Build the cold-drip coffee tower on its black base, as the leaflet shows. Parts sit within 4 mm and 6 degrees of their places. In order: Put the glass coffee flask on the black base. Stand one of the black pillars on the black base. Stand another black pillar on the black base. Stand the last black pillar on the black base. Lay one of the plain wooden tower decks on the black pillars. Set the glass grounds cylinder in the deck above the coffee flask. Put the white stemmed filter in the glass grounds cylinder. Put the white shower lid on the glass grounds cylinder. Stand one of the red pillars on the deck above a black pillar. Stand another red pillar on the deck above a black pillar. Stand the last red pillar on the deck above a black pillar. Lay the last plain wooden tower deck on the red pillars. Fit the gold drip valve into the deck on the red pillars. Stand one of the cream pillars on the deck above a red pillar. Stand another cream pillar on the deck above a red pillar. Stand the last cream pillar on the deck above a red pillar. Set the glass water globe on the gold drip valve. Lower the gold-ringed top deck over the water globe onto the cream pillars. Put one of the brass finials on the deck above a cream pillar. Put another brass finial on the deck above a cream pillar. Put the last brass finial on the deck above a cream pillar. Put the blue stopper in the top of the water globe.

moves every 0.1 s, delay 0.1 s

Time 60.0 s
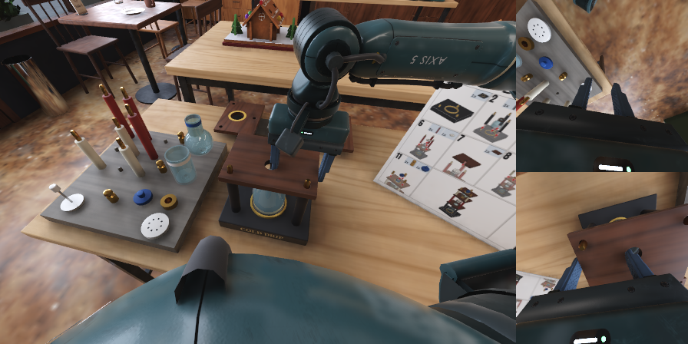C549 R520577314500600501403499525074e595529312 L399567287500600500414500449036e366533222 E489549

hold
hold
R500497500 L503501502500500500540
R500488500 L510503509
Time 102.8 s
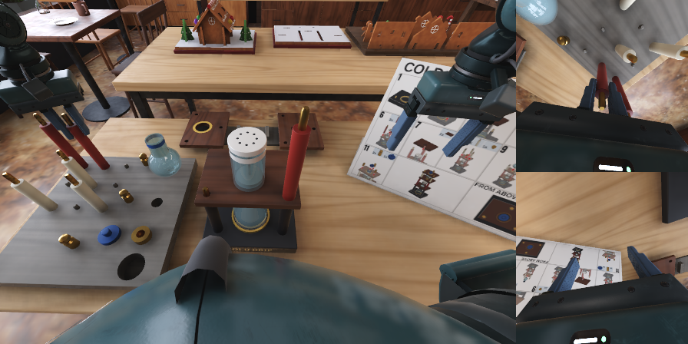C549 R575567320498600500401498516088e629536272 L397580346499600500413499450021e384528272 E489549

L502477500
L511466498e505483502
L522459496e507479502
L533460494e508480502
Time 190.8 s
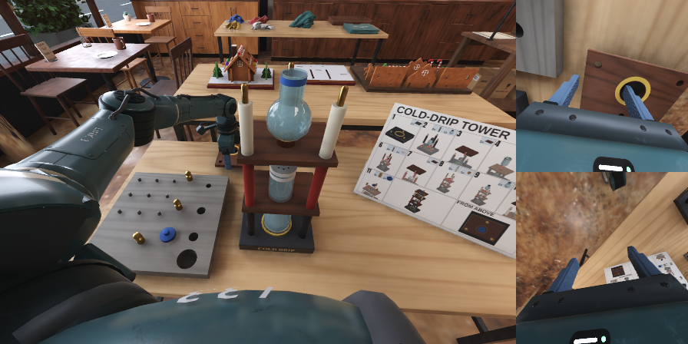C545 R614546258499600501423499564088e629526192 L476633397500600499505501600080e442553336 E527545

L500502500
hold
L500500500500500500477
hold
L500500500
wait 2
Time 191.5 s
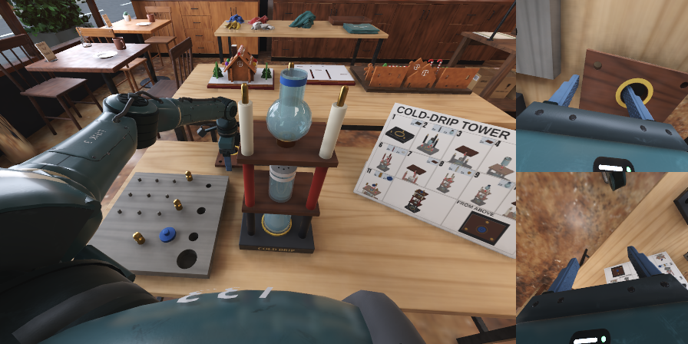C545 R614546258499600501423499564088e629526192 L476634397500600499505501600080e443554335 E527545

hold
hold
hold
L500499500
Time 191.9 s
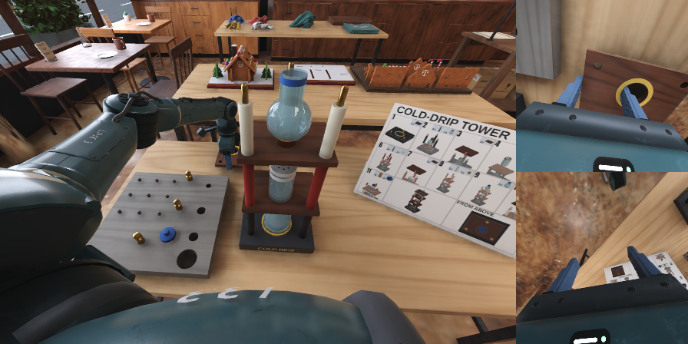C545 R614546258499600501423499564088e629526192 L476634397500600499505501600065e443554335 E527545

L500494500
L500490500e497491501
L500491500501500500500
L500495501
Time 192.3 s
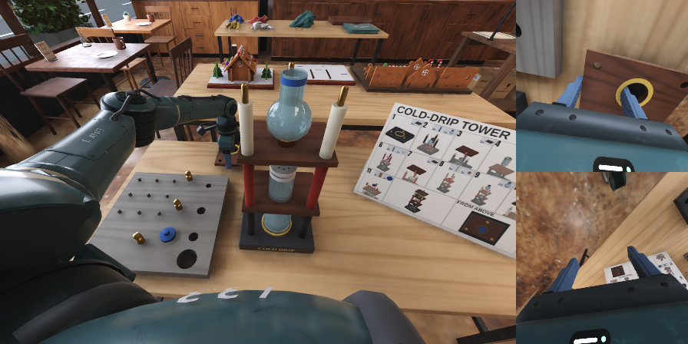C545 R614546258499600501423499564088e629526192 L476632397500600499505501600065e442552336 E527545

hold
hold
hold
R500495500e500495500 L500495500e500495500
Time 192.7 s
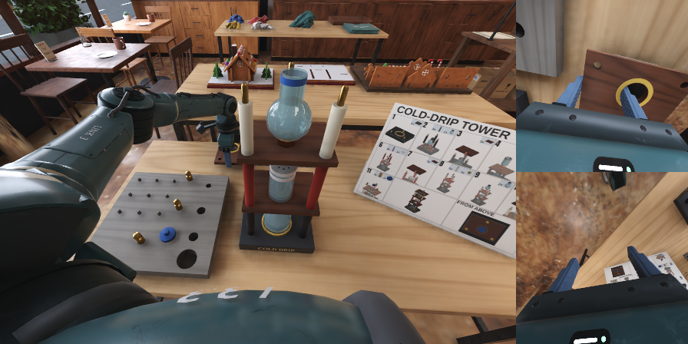C545 R614546258499600501423499564088e629526192 L476631397500600500505500600065e442551336 E527545

R500488500e500488500 L500487500e500487500
R500480500e500480500 L500479500e499479500
R500475499e500477500 L500474500e498476500
R500472500e500475501 L500471500e498474500
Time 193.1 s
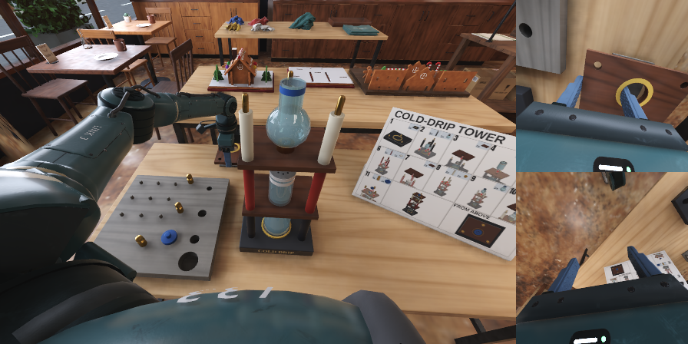C545 R614546258499600501423499564088e629526192 L476631397500600500505500600065e442551336 E527545

R500474500e500476501 L500473500e498475500
R500477500e500477500 L500477500e499477500
R500479500e500478499 L500479500e500478500
R500483500e500480498 L500482500e502480500
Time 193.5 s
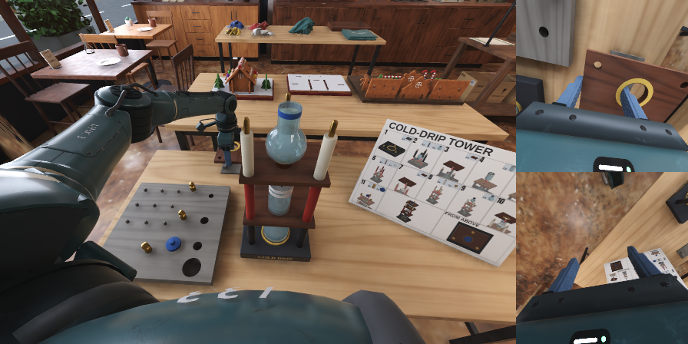C545 R614544258499600501423499564088e629525192 L476630397500600500505500600065e441550336 E527545

R500491500e500487498 L500490500e502487500
L500497500
hold
hold
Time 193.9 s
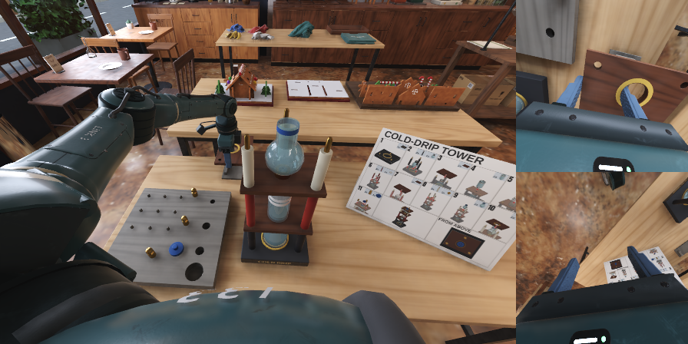C545 R614547258499600501423499564088e629526192 L476632397500600500505500600065e442551336 E527545

hold
hold
B499501506
B497505521
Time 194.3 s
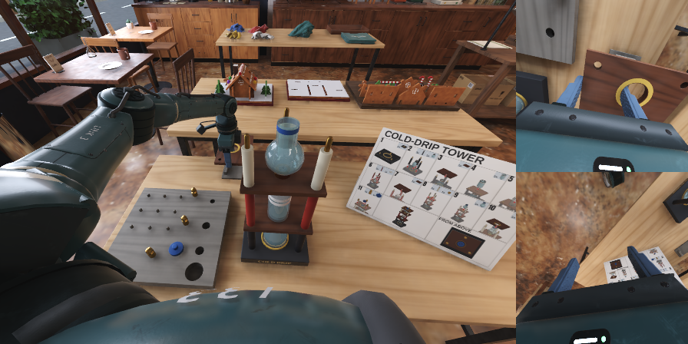C545 R614546258499600501423499564088e629526192 L476632397500600500505500600065e442551336 E527545

B493510539
B490514552
B489515555
R500499499 B491514548
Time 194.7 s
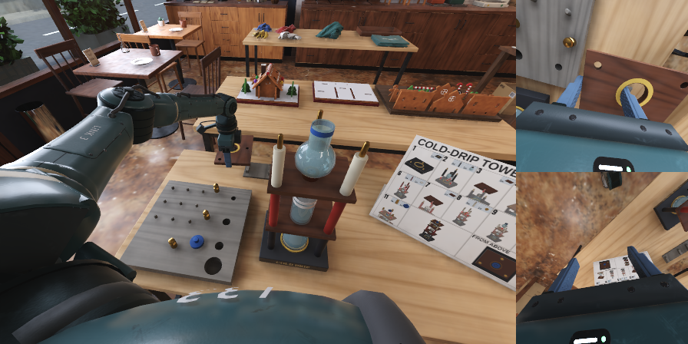C545 R614546258499600501423499564088e629526189 L476632397500600500505500600065e445551337 E527545

B494510534
B498504515
hold
hold
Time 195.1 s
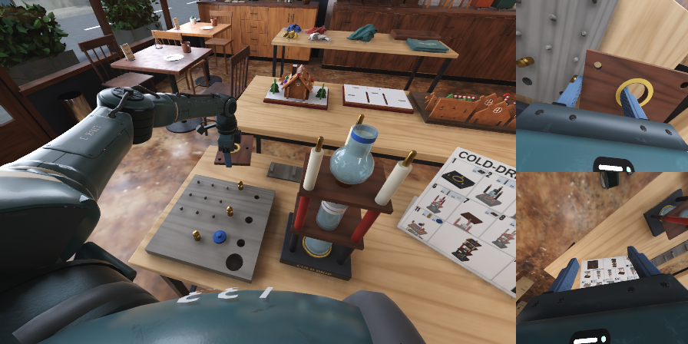C545 R614546258499600501423499564088e629526192 L476632397500600500505500600065e442551335 E527545

hold
hold
hold
hold
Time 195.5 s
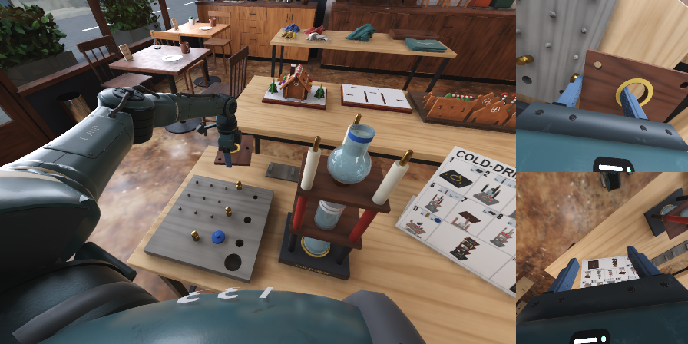C545 R614546258499600501423499564088e629526192 L476632397500600500505500600065e442551336 E527545

hold
hold
R495500510502499503460 L507494494500498500500
R489501521503498507460 L515486488500496500500
R485502530505498511460 L522475482501495500500
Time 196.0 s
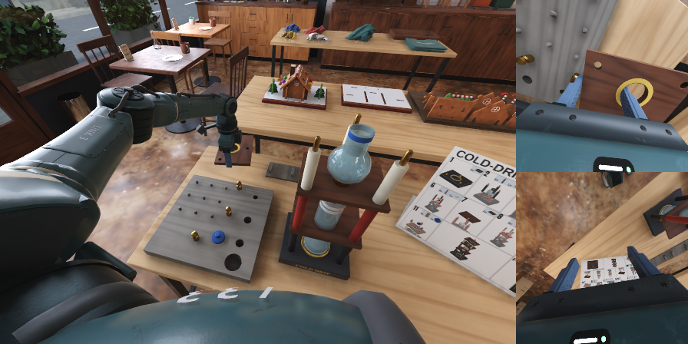C545 R613546259497600502423497563087e629526193 L477631396500600499504501600065e441550336 E527545

R482502535507497514460 L525468479501493500500
R482502534509497515467 L528462477500491499500
R484501531509497516500e501501506 L527459478499490499500e499477500
R485501528509496516500e501502508 L527458478500489500500e502476500
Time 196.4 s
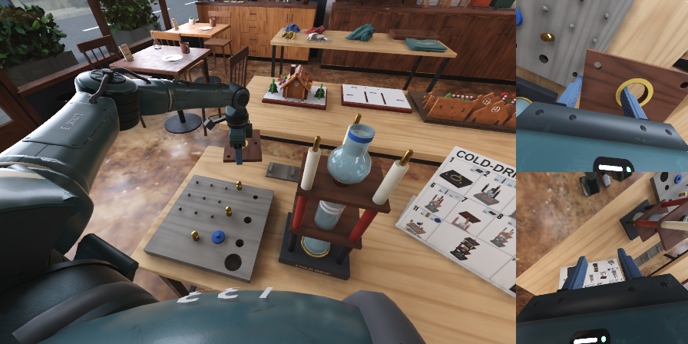C545 R606547273479597511423476559051e630525200 L487618388500600500494500600065e437543336 E527545

R486500526509496516500 L526459478500488500500e503479500
R486500525508497516500 L526459479500488500500e506480500
R486500524508497516500 L526459479500487500500e508478499
R486500523509496516500 L527459479500487500500
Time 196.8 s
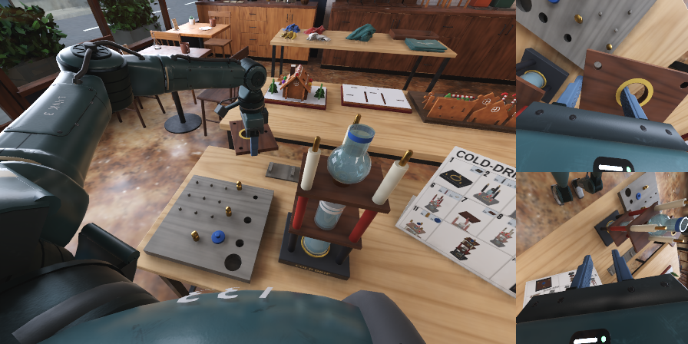C545 R600547285456587520428452550036e630526203 L498601378500600500477500597065e438533335 E527545

R487499522509496516500 L526459479500486500500
R488499522508497516500 L527459478500485499500
R488499522508497516500 L527460478500484499500
R487499523509497515500 L528461478500484500500e519478496
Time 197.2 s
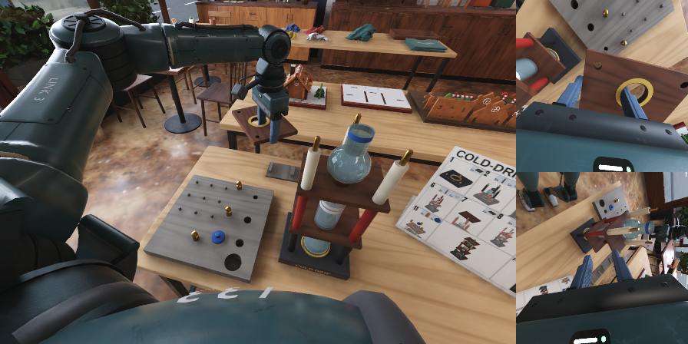C545 R595547295435571527440430539036e631529207 L510583369500600500457500590065e443525335 E527545

R487499523509496515500 L528462478500484500500e521477495
R488499522508496516500 L529463477500483500500e522479494
R488498522508497516500 L530463476501483500500e524479493
R488498523508497516500 L531465475501483500500e526480492
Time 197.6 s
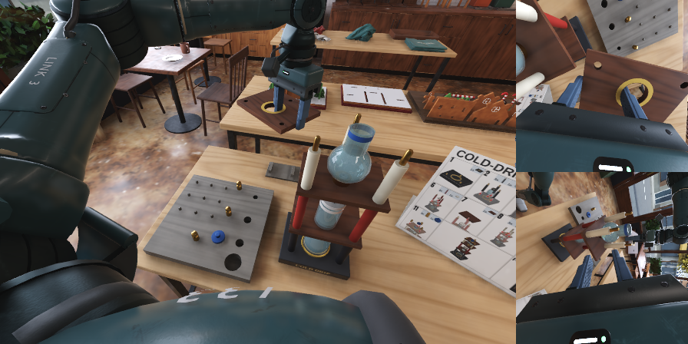C545 R589546304420551531456414526036e631534214 L522566359500600499436501577065e452515333 E527545

R488498524508496516500 L531466474500482500500e527481490
R487498525508496516500 L533469473500482500500e529482488
R486498527508497516500 L534472472500482500500e531483486
R485498530509497516500e490528532 L536476470501483499500e533485485
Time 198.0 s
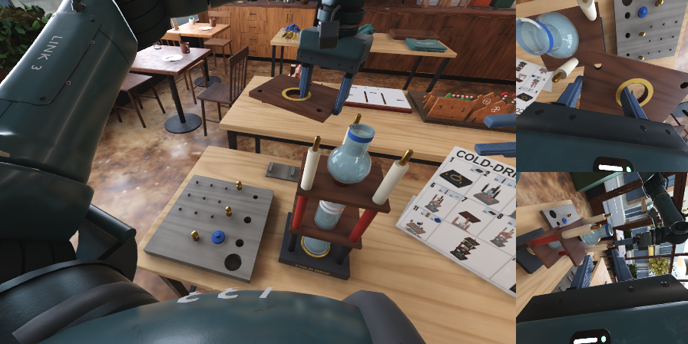C545 R584545315409527530476404513036e630540223 L535552348500600499418500558065e464507329 E527545

R485499532508497515500e485533537 L538481469501484500500e535488483
R486499530506497512500e483527534 L539490469500485500500e536492483
R489499525505498508500e484520528 L538498469500487500500e535496483
R493499514503499504500 L530504475500491499500e527500487
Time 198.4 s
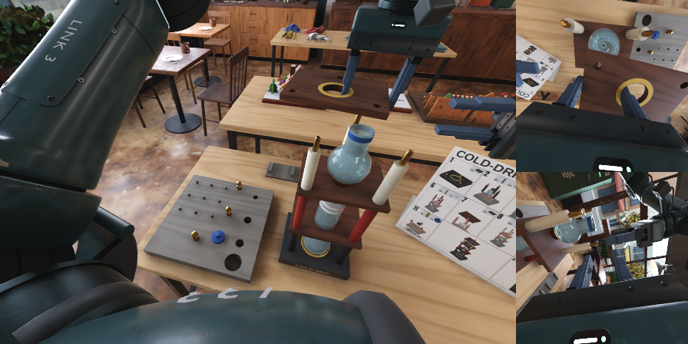C545 R578545328404503527497400501036e624552238 L551545335500600500407500536065e479502322 E527545

L521506482500495499500e519501491
L510505491500497500500
L503502497
hold
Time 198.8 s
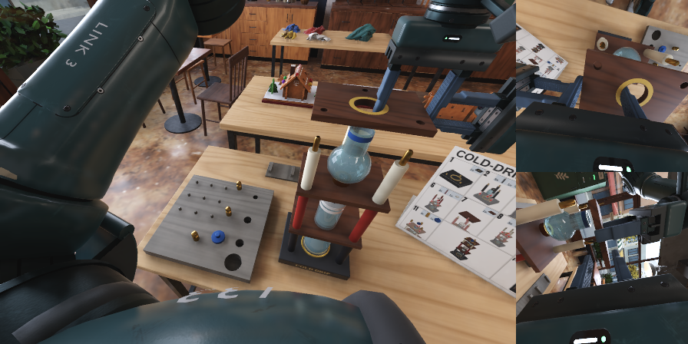C545 R577545331404499526501400499036e622554242 L561546326500600499404500527065e487502317 E527545

hold
hold
R493499503e497505503
R485498506e494509508
R479498508e492511510
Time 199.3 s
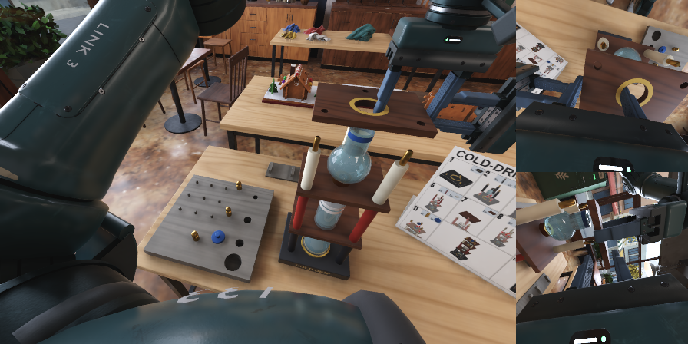C545 R576544332404499527501400499036e621555243 L561547326500600500404500527065e487502317 E527545

R479498507e493509509
R480499505e493510507
R484499504e493511506
R491500503
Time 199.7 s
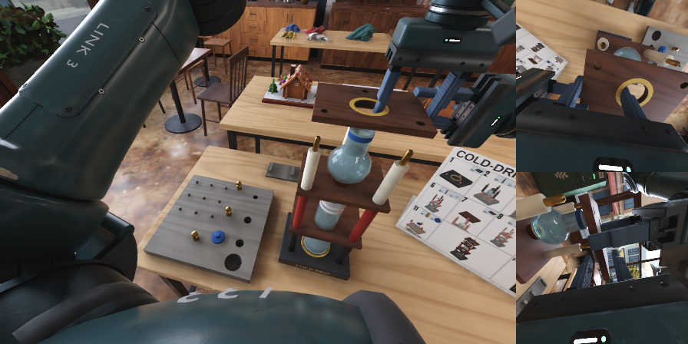C545 R567544335404499526501400499036e618559246 L561547326500600500404500527065e487502317 E527545

hold
hold
R500500499500500500471
hold
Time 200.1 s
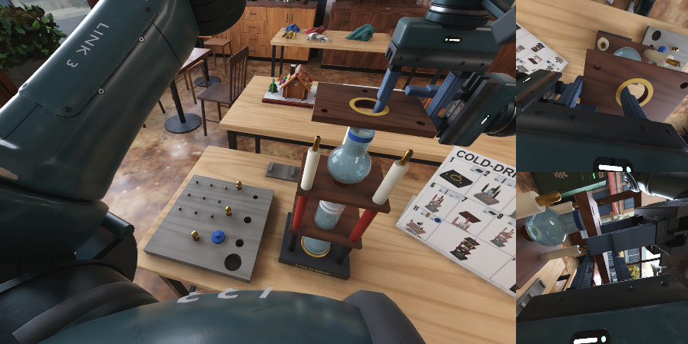C545 R565544336404499527501400499036e617561247 L561547326500600499404500527065e487502317 E527545

hold
hold
hold
hold
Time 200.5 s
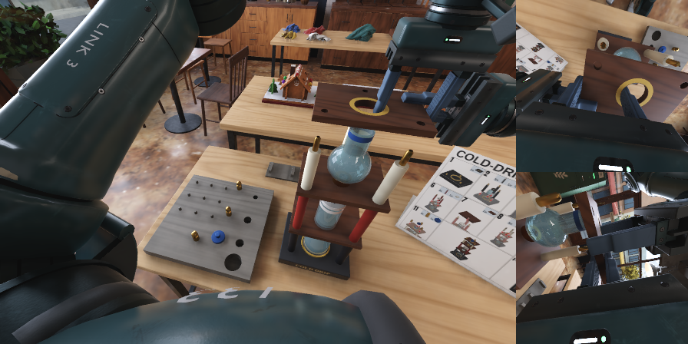C545 R565544335404499527501400499012e617561247 L561547326500600499404500527065e487502317 E527545

hold
hold
L500500500500500500515
hold
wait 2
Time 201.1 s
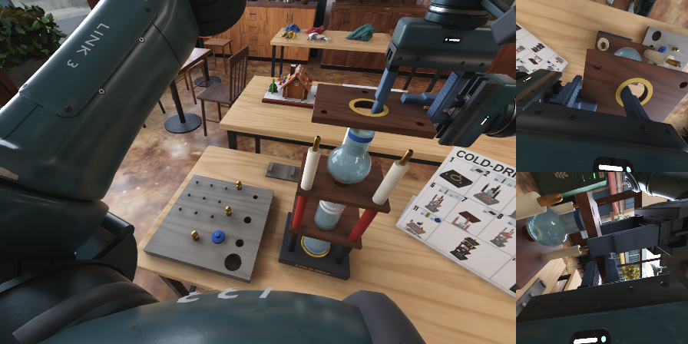C545 R565544335404499527500400499012e617561247 L561547326500600499404500527076e487502317 E527545

L500495500
L500485500
L500477500
L500474500
